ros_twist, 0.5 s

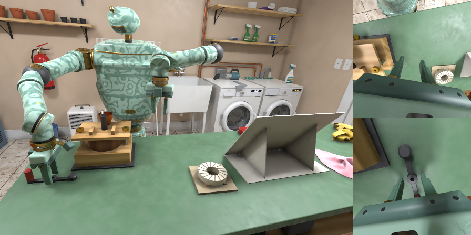R 615 -247 23, 0 -1 -100, 100 2 0, 44. L 443 147 204, 0 0 -100, 30 95 0, 40. Base. Camera 1195 81 493, -90 18 -39, 17 98 6

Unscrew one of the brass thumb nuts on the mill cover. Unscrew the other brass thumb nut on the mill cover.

right_twist: {linear: {x: -0.007, y: 0.003, z: 0.122}, angular: {x: 0.00, y: -0.01, z: -0.64}}
right_gripper: {position: 0.040}
left_twist: {linear: {x: 0.020, y: -0.053, z: 0.007}, angular: {x: 0.01, y: 0.00, z: -1.72}}
left_gripper: {position: 0.040}
cmd_vel: {linear: {x: 0.000, y: 0.000}, angular: {z: 0.000}}
